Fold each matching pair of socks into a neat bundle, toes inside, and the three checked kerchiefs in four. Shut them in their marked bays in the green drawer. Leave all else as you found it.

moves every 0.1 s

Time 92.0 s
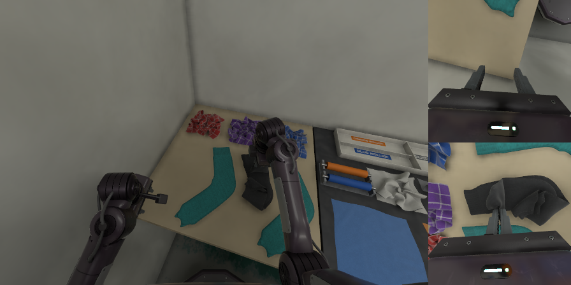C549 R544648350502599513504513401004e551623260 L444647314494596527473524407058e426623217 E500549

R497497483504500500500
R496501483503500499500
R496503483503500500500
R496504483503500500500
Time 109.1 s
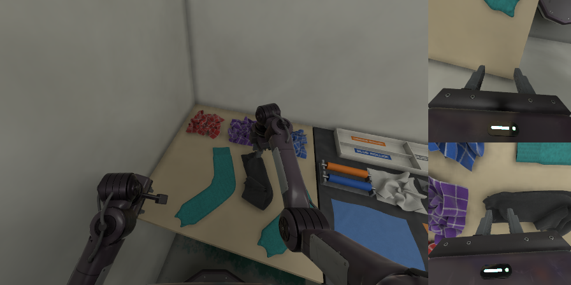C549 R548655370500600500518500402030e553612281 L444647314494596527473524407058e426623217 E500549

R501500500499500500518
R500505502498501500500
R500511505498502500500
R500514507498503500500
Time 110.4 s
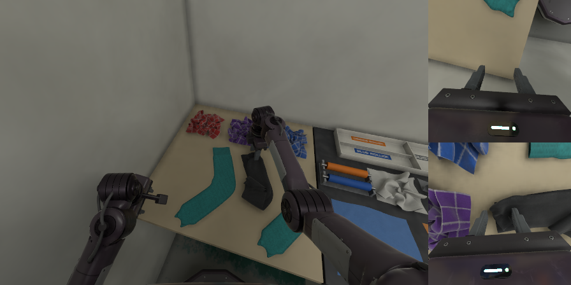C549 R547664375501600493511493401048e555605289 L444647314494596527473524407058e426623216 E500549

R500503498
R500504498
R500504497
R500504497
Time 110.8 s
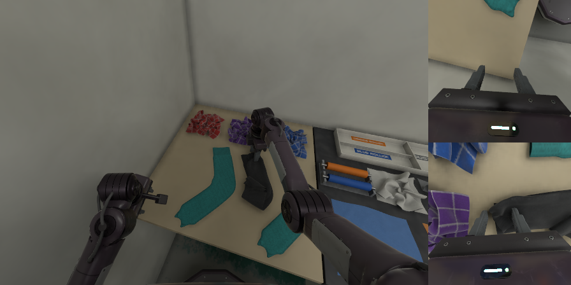C549 R547666375501600493511493401048e555605289 L444647314494596527473524407058e426623216 E500549

R500503498
R500502498
hold
hold
R500502498500500500497
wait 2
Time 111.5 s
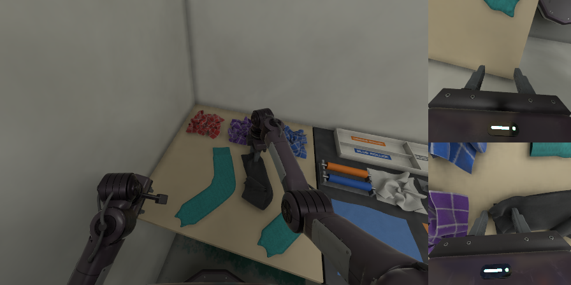C549 R547666375501600493511493401048e555605289 L444647314494596527473524407058e426623217 E500549

hold
R500502498500500500497
hold
R500502499501500500497
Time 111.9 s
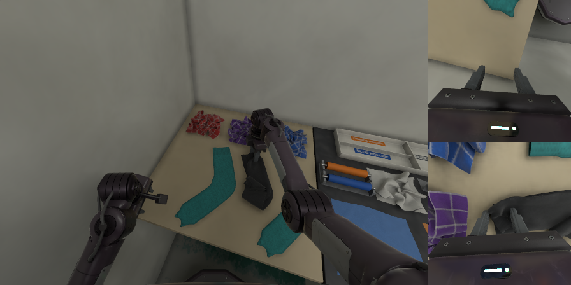C549 R547667375501600493511493401043e555605289 L444647314494596527473524407058e426623217 E500549

hold
R500502499501500500497
hold
R500502499500500501497
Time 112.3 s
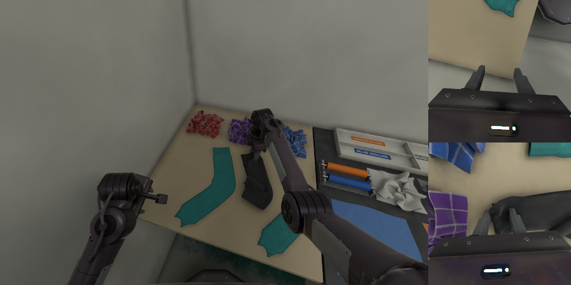C549 R547666375501600493511493401038e555605289 L444647314494596527473524407058e426623217 E500549

hold
R500502500501500500497
hold
R500502499501500500497
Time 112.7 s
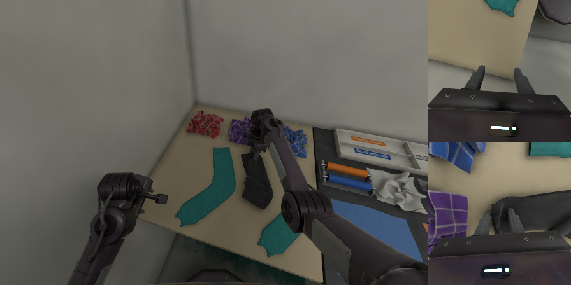C549 R547666375501600493511493401033e555605289 L444647314494596527473524407058e426623217 E500549

hold
R500502499500500500497
hold
R500502500501500500497
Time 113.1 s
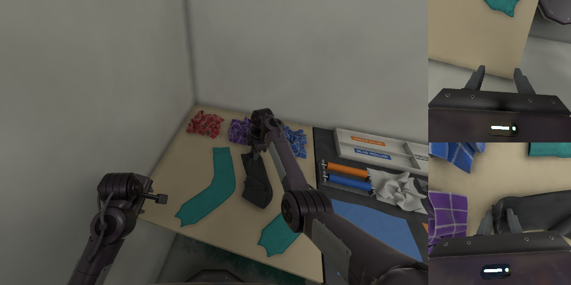C549 R547666375501600492511492401028e555605289 L444647314494596527473524407058e426623217 E500549

hold
R500502499501500500497
hold
R500503499500500500497
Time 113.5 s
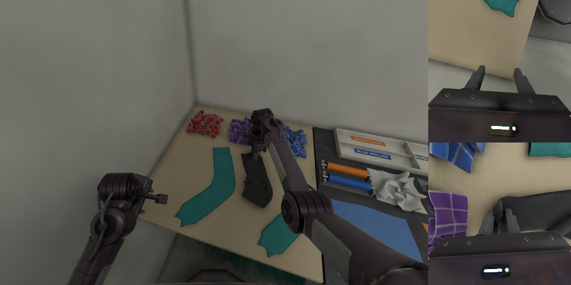C549 R547666375501600493511493401023e555605289 L444647314494596527473524407058e426623217 E500549

hold
R500502500501500501497
hold
R500503499501500500497
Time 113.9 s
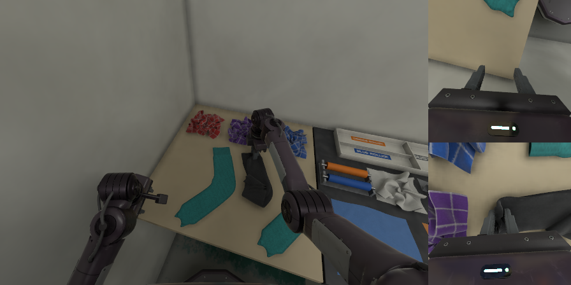C549 R547666375500600493511493401019e555605289 L444647314494596527473524407058e426623217 E500549

hold
R501503499500500500497
hold
R500503499500500500497
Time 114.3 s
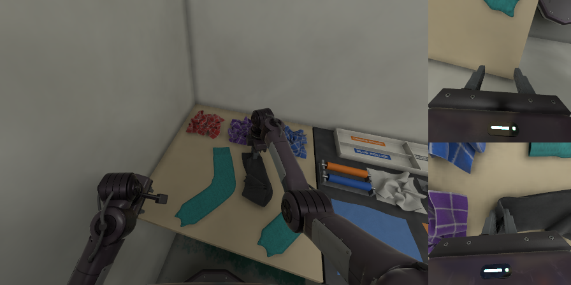C549 R547666375501600493511493401015e555605289 L444647314494596527473524407058e426623217 E500549

hold
R500503499501500500497
hold
R501503499500500500497
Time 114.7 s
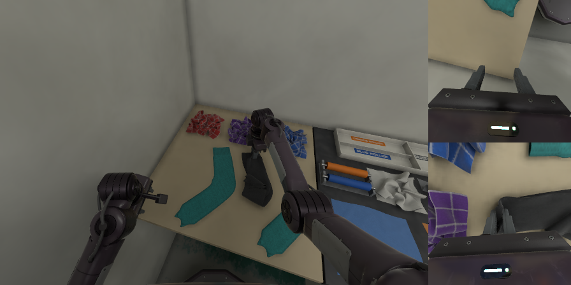C549 R547666375501600493511493401011e555605289 L444647314494596527473524407058e426623217 E500549

hold
hold
hold
R500496497502500500500
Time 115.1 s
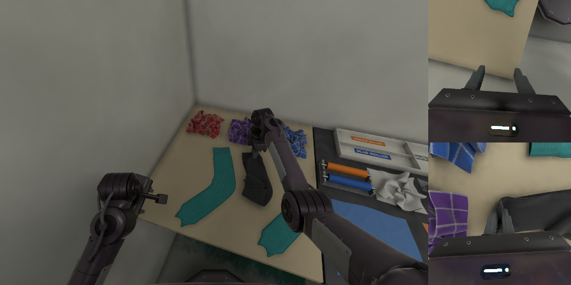C549 R547666375501600493511493401008e555605289 L444647314494596527473524407058e426623217 E500549

R500489495503500500500
R500485494503500500500
R500483494502500500495
R499483494502500500500
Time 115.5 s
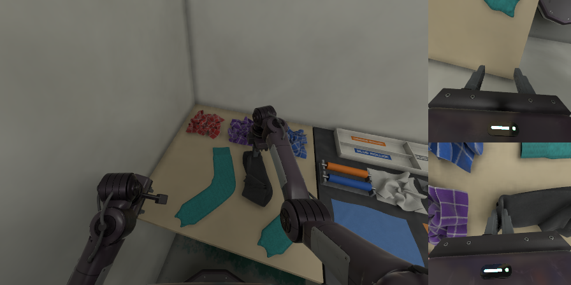C549 R547660373501600497511497401007e554609285 L444647314494596527473524407058e426623217 E500549

R499483494503500500500
R499484491504500500500
R499485488504500500500
R498485486505500500500
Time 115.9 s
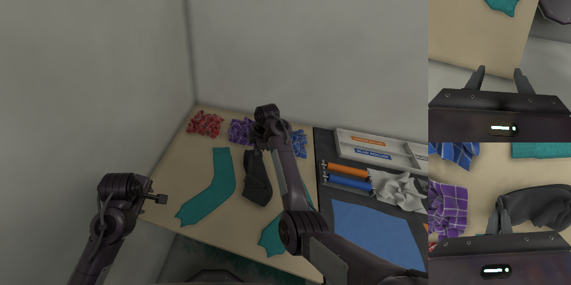C549 R546653369501600503511503401005e553613279 L444647314494596527473524407058e426623216 E500549

R498485486505500500500
R498486486505500500500
R498486486505500500500
R498490484504500499500
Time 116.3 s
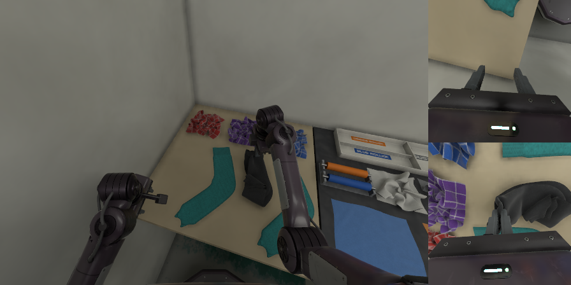C549 R545647363501599511511511401005e552618272 L444647314494596527473524407058e426623217 E500549

R497493483503500499500
R497495483503500500500
R497495483503500500500e502508483
R497495482503500500500e503507483
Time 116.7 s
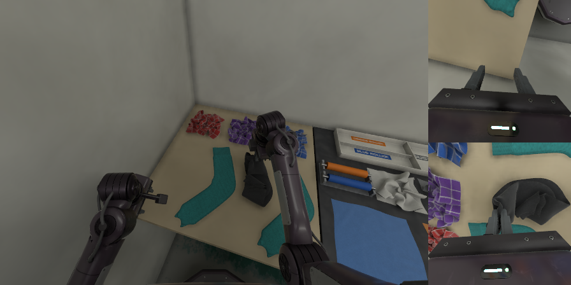C549 R544645356502599516511515402005e552622264 L444647314494596527473524407058e426623217 E500549

R497495483503500500500e501506485
R498497490e500503492
R499499496e500501499
Re500500502
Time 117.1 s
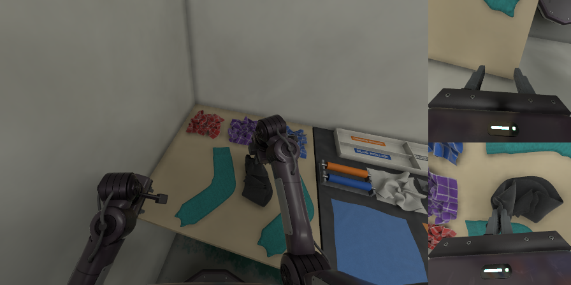C549 R543644352502598517511517402005e552624260 L444647314494596527473524407058e426623217 E500549

hold
hold
hold
R500501492502502501500
R499503485503505501500
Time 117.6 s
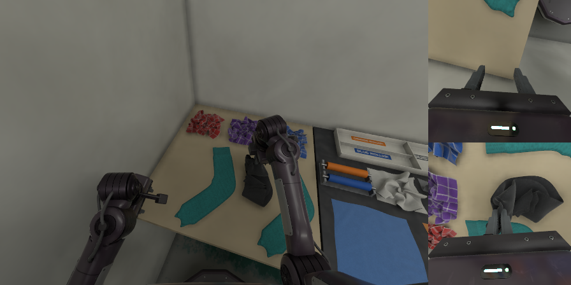C549 R543644351502598518510518402005e552624258 L444647314494596527473524407058e426623217 E500549

R498504481503506501500
R498505481503506501500
R498505482503506501500
R499505483503506501500
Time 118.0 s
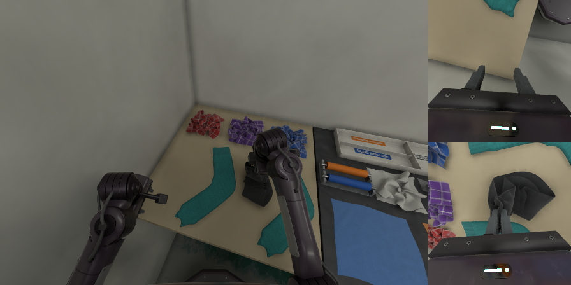C549 R542646343502597523501523403005e555627249 L444647314494596527473524407058e426623217 E500549

R499506484501505501500
R499507485499505501500
R498508486499505501500
R498508486499504501500
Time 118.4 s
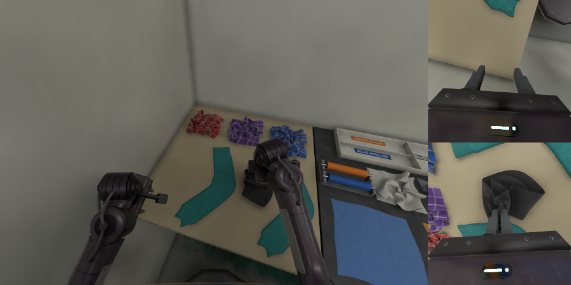C549 R541649337503597523493523403005e558628242 L444647314494596527473524407058e426623217 E500549

R499508486498504501500
R499508486498504501500
R498509487499503501500
R498510488
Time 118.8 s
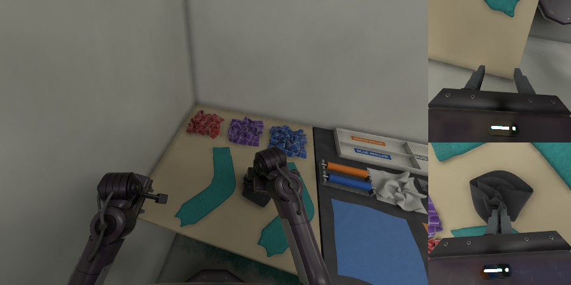C549 R540653331503598520487521403005e559628237 L444647314494596527473524407058e426623217 E500549

R498511488
R498510488
R499506493
hold
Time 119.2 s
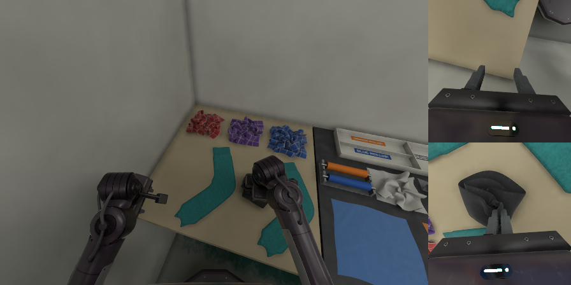C549 R539657328503598521487521403005e561628232 L444647314494596527473524407058e426623217 E500549

hold
hold
R500500494
R501501490
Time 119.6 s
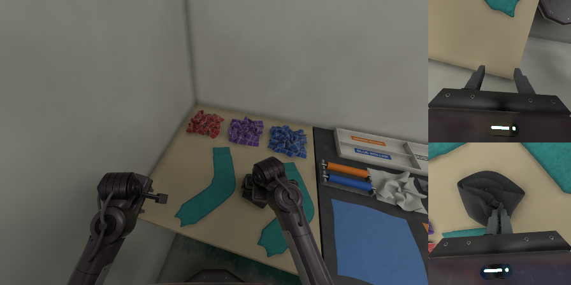C549 R539658326503598520487521403005e561628231 L444647314494596527473524407058e426623217 E500549

R501502488
R501503489
R500502493
hold
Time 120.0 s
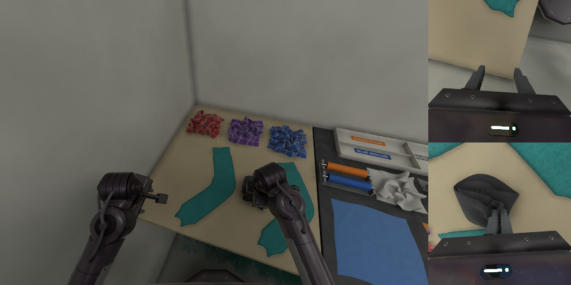C549 R539659323503598521487521403005e563627228 L444647314494596527473524407058e426623217 E500549

hold
hold
R500500495500500500529
R499500492
R499500491
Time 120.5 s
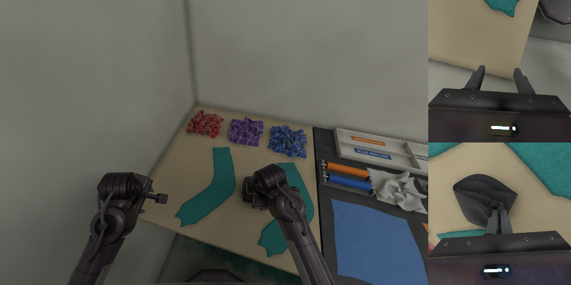C549 R539659321503598520487521403005e563627226 L444647314494596527473524407058e426623217 E500549

R500500491
R500500492
R499500493
R499500495
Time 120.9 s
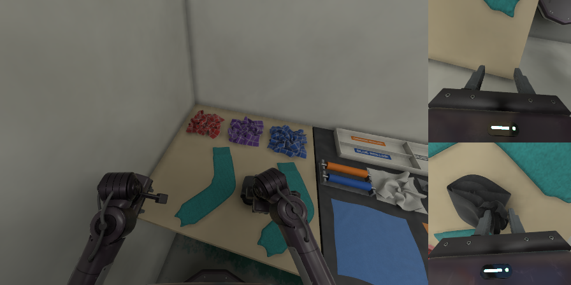C549 R539659318503598520487521403034e565627224 L444647314494596527473524407058e426623217 E500549

hold
hold
hold
R500490491
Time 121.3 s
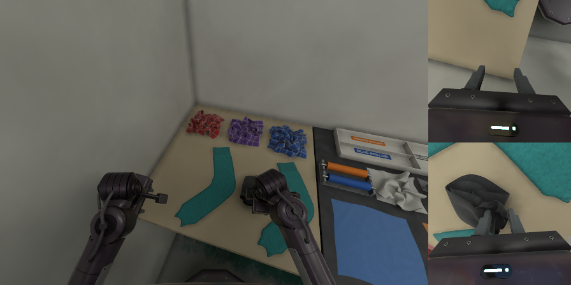C549 R539659317503598520487521403034e565626223 L444647314494596527473524407058e426623217 E500549

R500482484501501500500
R503480488503506501500
R509481497505512503500
R512481502506514504500
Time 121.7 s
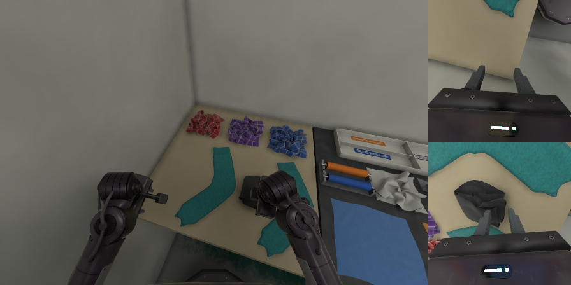C549 R541650314503597526475525407034e567625220 L444647314494596527473524407058e426623218 E500549

R512481502507514503500
R512480502507515503500
R511482501506514503500
R507489500504508502500
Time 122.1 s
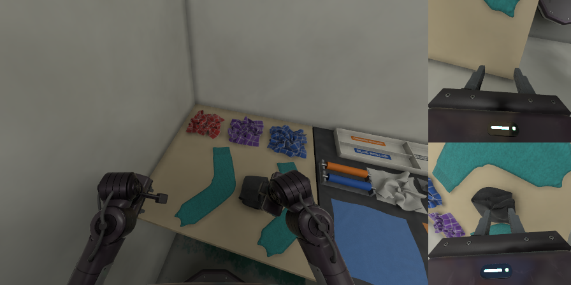C549 R545642315504594534455532416034e571624218 L444647314494596527473524407058e426623218 E500549

hold
R500499499500501500500
hold
hold
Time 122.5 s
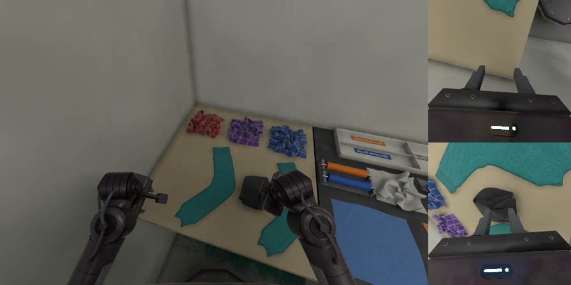C549 R546642315505594534454532417034e572624218 L444647314494596527473524407058e426623217 E500549

R491511506496495498532
R481521514491491496500
R476524517490489496500
R477523516491490496500
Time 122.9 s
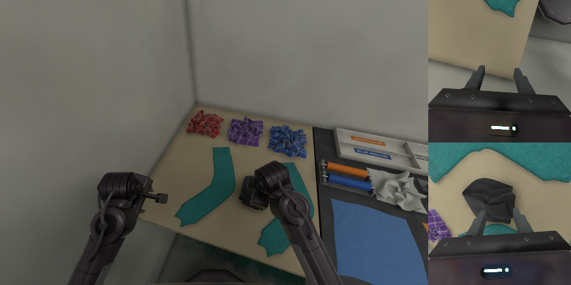C549 R538651321506597523467524409061e568627228 L444647314494596527473524407058e426623217 E500549

R487520508494494498500
R496517501
R501515498
R501514498
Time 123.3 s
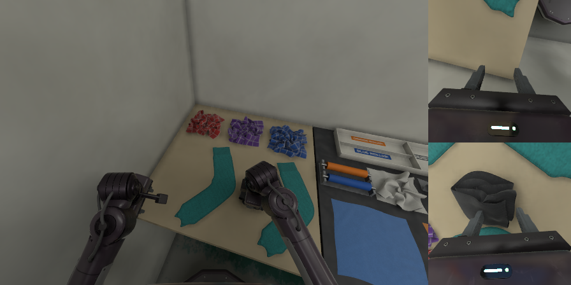C549 R536658322506598520470521407066e567627232 L444647314494596527473524407058e426623217 E500549

R500509499
hold
hold
hold
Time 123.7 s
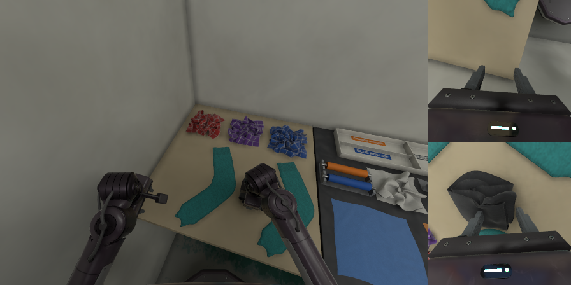C549 R536660322506598520470521407066e568627231 L444647314494596527473524407058e426623217 E500549

R500502499499500500500
R500504499497500501500
R499505500497500501500
R499505500497500501500
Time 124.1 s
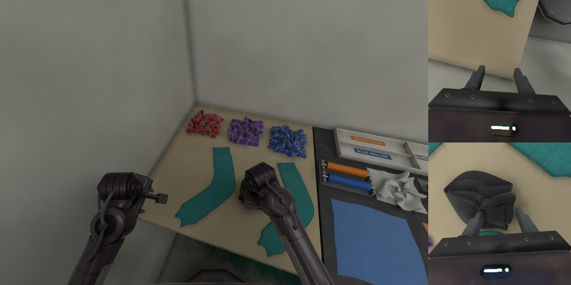C549 R535662323505599516470517406066e565627231 L444647314494596527473524407058e426623217 E500549

hold
hold
hold
R500502499
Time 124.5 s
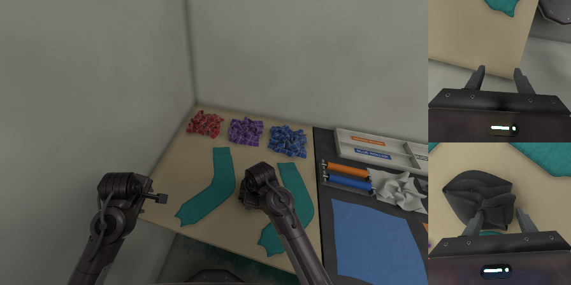C549 R535662323505599515470516406066e564628232 L444647314494596527473524407058e426623217 E500549

R500504499
hold
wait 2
R500501499
R500502499
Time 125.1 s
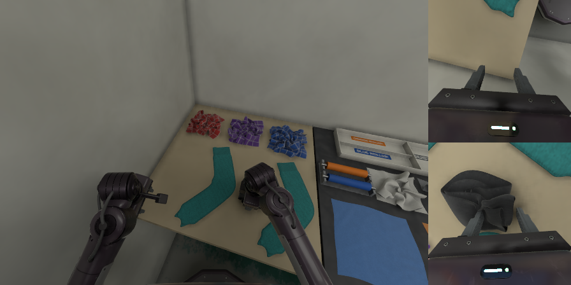C549 R535663323505599515470516406066e564627232 L444647314494596527473524407058e426623217 E500549

R500502499
hold
hold
R500502499
R500503499
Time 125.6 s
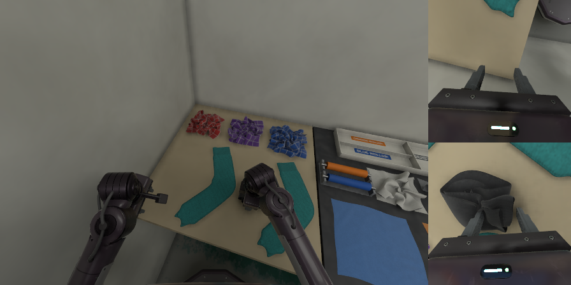C549 R535664323505599515470516406066e565627232 L444647314494596527473524407058e426623217 E500549

hold
hold
hold
R500503499
hold
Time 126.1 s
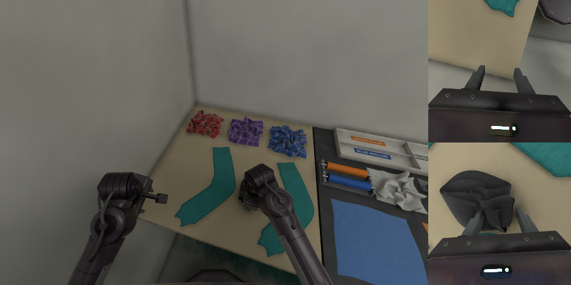C549 R535664323505599516470517406066e565627232 L444647314494596527473524407058e426623218 E500549

R500503499
hold
hold
R500503499499500500497
R500502499
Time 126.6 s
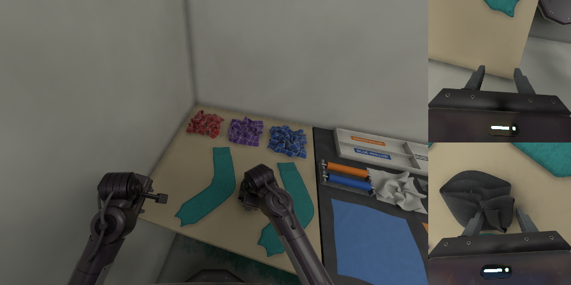C549 R535665323505599516470517406066e565627232 L444647315494596527473524407058e426623218 E500549

hold
hold
hold
R500503498499499501497
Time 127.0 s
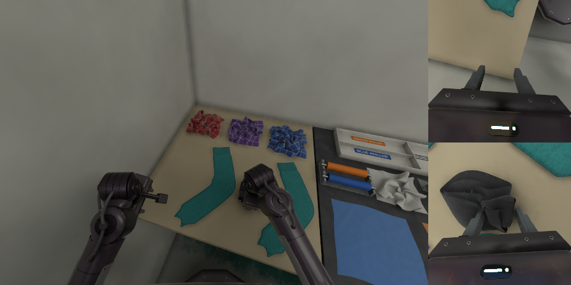C549 R535665323505599516470517406063e565627232 L444647315494596527473524407058e426623218 E500549

hold
R500502498499500500497
hold
R500503498499500501497
